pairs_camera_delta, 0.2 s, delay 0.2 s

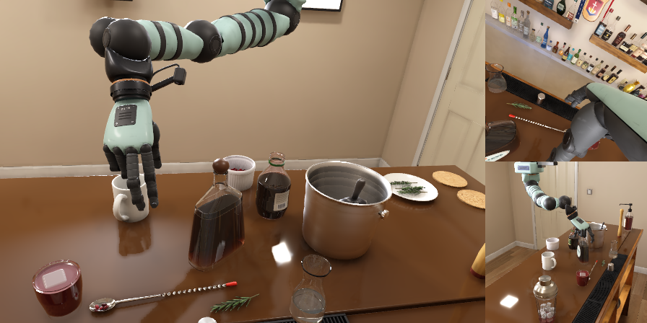R -154 33 605, 8 85 51, 7 51 -86, 96, tips 15 -12 123, 26 105 124, 5 106 125, -11 40 66, -27 37 60. Base. Camera 537, 6 -88 -46

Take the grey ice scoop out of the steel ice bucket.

position x=+127 y=-15 z=-68 rotation rx=+0.7 ry=+4.4 rz=-2.2 thumb thumb_x=+0 thumb_y=+0 thumb_z=+0 ring ring_x=+0 ring_y=+0 ring_z=+0 little little_x=+0 little_y=+0 little_z=+0
